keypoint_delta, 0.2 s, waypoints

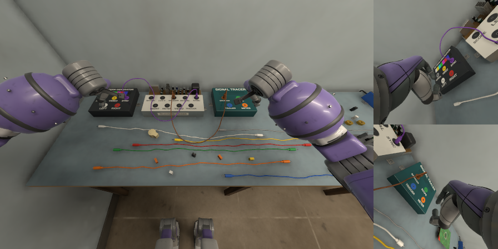R 277 366 379, 49 87 4, -7 -1 100, 8, tips 17 31 106, 18 63 108, 6 44 74, -10 40 66. L -346 369 382, -46 89 -1, 13 6 -99, 7, tips 18 -31 106, 18 -63 108, 7 -44 74, -10 -40 66. Base. Head 0 55. Camera 1326, 0 82 57, 100 0 0

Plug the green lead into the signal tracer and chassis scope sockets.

R535520467520486502522486493t500500500i500499500m500500500r500500500 L519519464473485500476487491t500500501i500500500m500500500r500500499 B500500500
